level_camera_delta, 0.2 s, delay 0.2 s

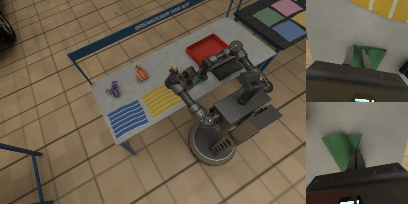R 356 1388 917, 0 100 0, 46 0 -89, 2. L 212 1394 828, 0 100 0, -51 0 86, 21. Base. Camera 1407, -8 89 45, 100 9 0

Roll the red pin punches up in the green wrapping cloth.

R500500500500500500503 L498503503500500500495 B500500500
